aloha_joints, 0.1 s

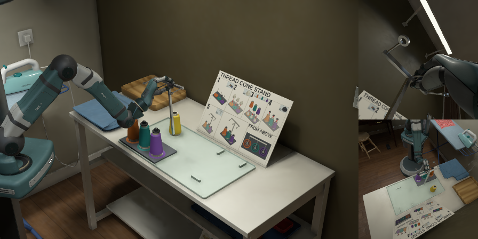R joints -41 39 109 -90 1, 563 456 316, 75 66 -8, 7 4 100, 5, tips 16 37 126, 22 56 125, 5 57 125. Torso joints 554. Base. Camera 1041 -1413 1274, -20 84 -50, 97 22 -1
[-0.712, 0.678, 1.895, -1.570, 0.025, 0.05, 0.016, 0.037, 0.126, 0.022, 0.056, 0.125, 0.005, 0.057, 0.125, 0.554, 0.000, 0.000, 0.000]

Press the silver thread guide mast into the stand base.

[-0.709, 0.681, 1.891, -1.567, 0.027, 0.00, 0.017, 0.061, 0.116, 0.020, 0.042, 0.119, 0.005, 0.048, 0.121, 0.554, -0.043, 0.000, 0.000]
